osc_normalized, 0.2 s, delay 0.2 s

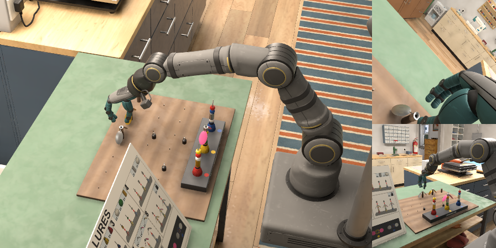R 614 5 84, 0 0 -100, 100 0 0, 23, tips 13 21 105, 20 57 106, 6 57 106. Base. Camera 171 1218 1232, 15 -72 -67, -97 -23 3

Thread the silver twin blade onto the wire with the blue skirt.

[0.002, 0.005, -0.044, 0.000, 0.000, 0.000, 0.72, 0.002, 0.046, 0.000, -0.003, -0.039, 0.000, 0.000, -0.038, 0.000, 0.000, 0.000, 0.000]
